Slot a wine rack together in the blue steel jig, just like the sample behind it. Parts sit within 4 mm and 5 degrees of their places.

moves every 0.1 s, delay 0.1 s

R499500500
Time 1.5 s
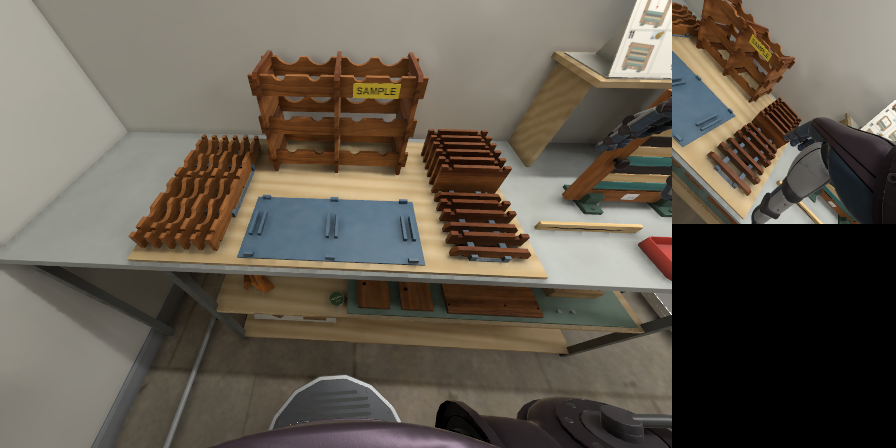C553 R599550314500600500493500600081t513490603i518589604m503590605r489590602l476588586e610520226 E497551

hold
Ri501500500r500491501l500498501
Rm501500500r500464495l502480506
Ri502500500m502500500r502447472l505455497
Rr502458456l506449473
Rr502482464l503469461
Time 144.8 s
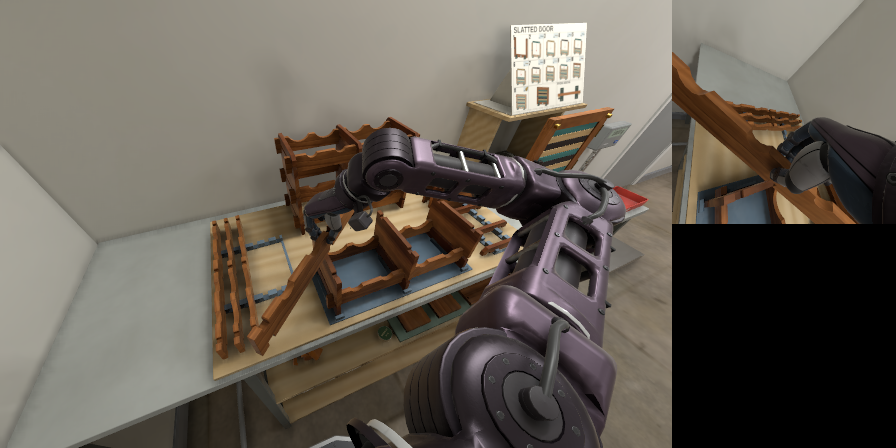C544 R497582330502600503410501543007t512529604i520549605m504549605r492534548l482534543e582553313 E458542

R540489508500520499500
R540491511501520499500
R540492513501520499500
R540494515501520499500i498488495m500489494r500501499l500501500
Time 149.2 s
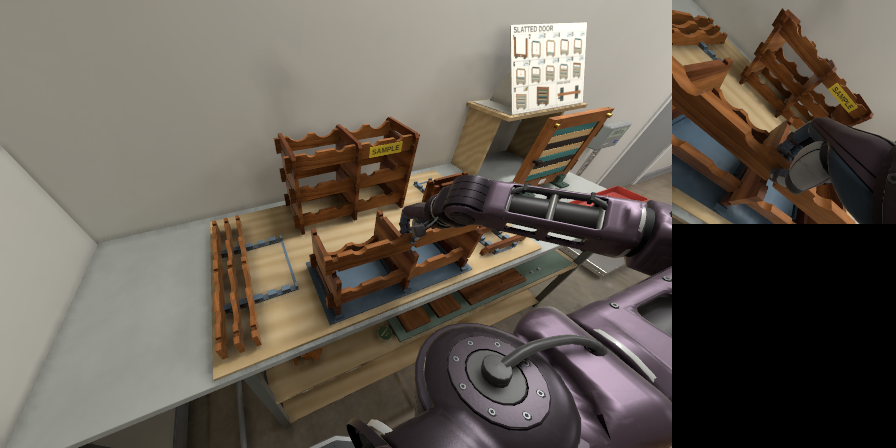C544 R544601349505600503466499594007t513529604i520548605m506548605r491536547l482533546e600546282 E458542

hold
hold
hold
hold
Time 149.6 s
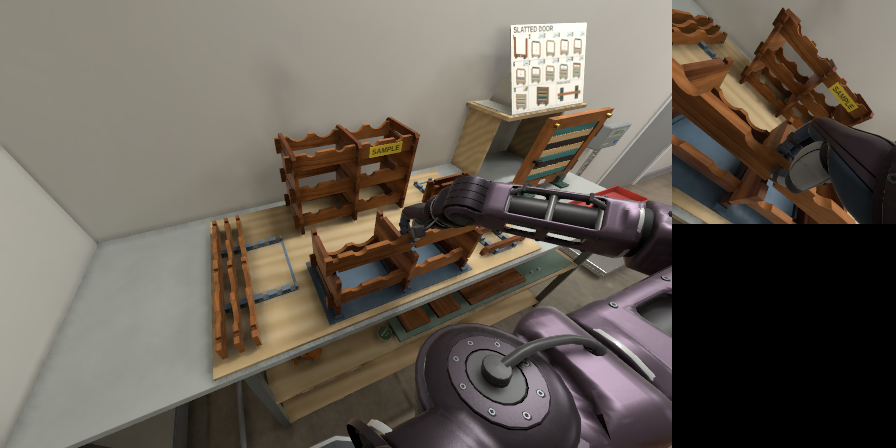C544 R544601349505600503466499594007t513529604i520548605m506548605r491536547l482533546e600546282 E458542

hold
hold
R498503499
R498506499501500499500
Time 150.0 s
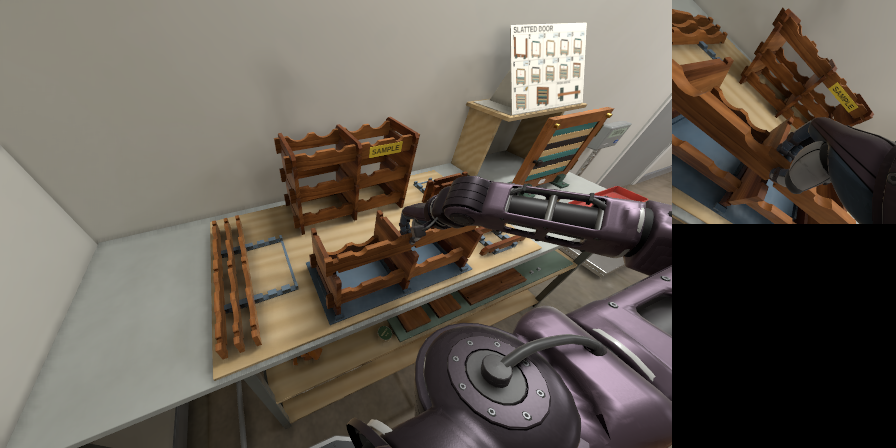C544 R544601349505600503466499594007t513529604i520548605m506548605r491536547l482533546e600546282 E458542

R498508499
R499507500500500499500e500505502
R499507500
R499507500
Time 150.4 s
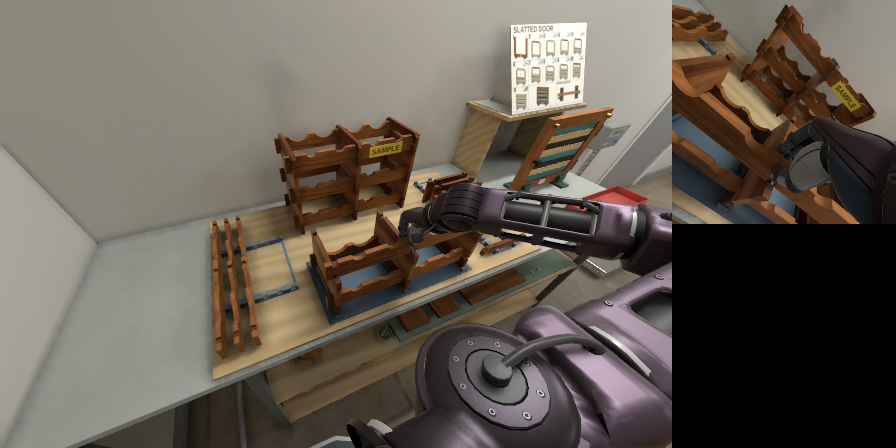C544 R544604349506600504466498594007t513529604i520548605m506548605r491536547l482533546e600547283 E458542

R498507499
R498506500
R498504500
hold
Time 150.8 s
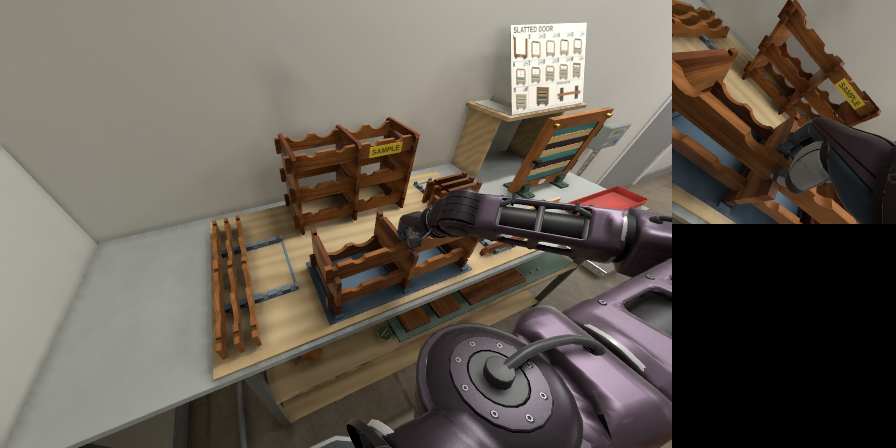C544 R543608349506600504466499594007t513529604i520548605m506548605r491536547l482533546e600548284 E458542

hold
hold
hold
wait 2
Rt498491499i500505500m501505499l500498501
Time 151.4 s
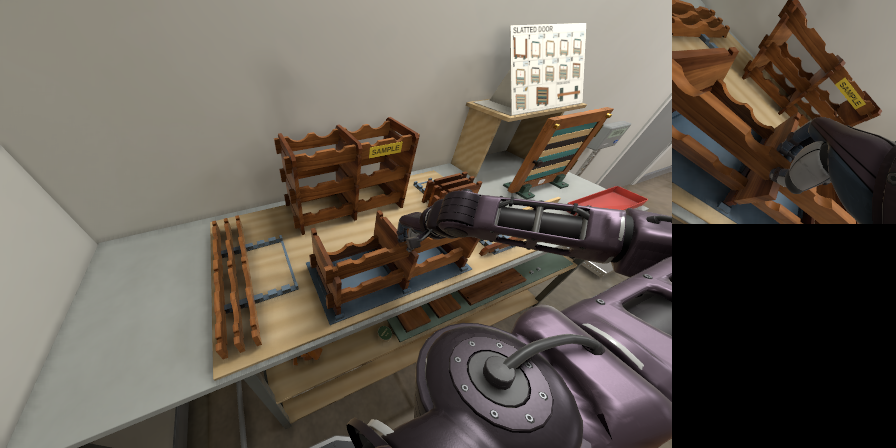C544 R543608349506600504466498594007t513529604i520548605m506548605r491536547l482533546e600548284 E458542

hold
Rt498490499i499505500l501498502
R499500499i500505500m500506501
Rt500501501i499504500m498503501l501499502
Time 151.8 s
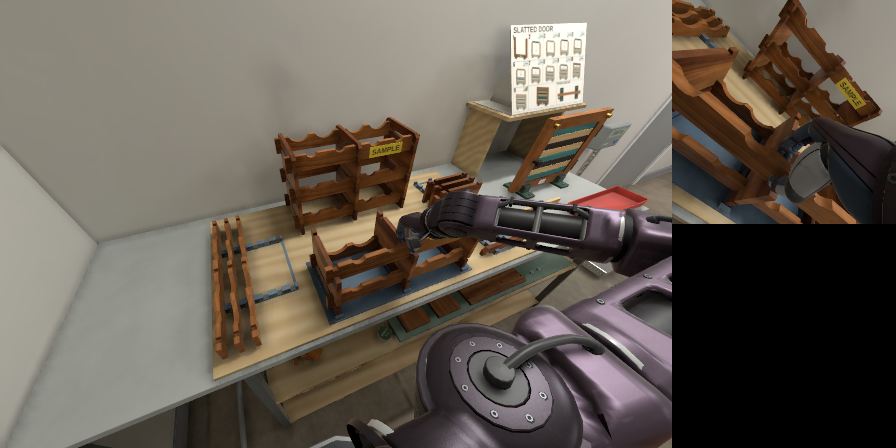C544 R543608349506600504466499594021t511520603i520553605m507553604r491536547l483531548e600548284 E458542

Rt500504501l501499502
Ri499501500m498500500l501499502
Ri499500500
Rm499500500
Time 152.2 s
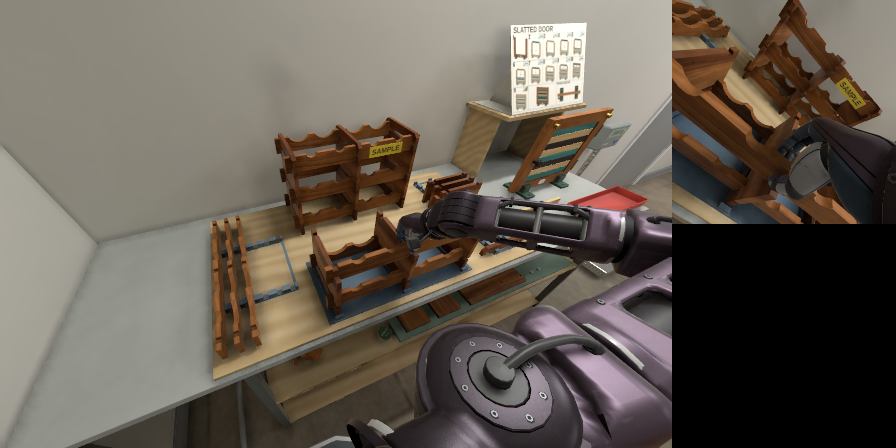C544 R543608349506600504466499594020t511523604i518556605m504556605r491536547l483529551e600548284 E458542

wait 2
R499492500t502502500i502500500m501500500r501498508l499504499
R497484500t502509498i501496499m501496499r501498507l499503499
R487479500500499500500t502503500i501499500m501499500r500499506
R474478501500497500500t502510497i500495499m501495498r500500501l500501499
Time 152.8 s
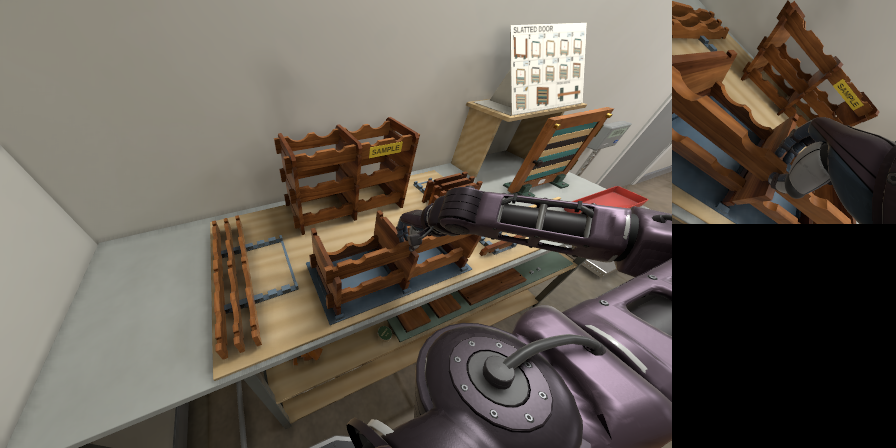C544 R543605349506600504466498594017t512526604i519555605m504555605r492534553l482532550e600548284 E458542

R459479503500493500500t502517494i499492498m500492497r500500498l501500498
R450481504499488500500i499492497m500492497l501500498
R451484503499483500500t499490503i501504501m500504502r500500502l500500501
R456486503499481500500r500500502
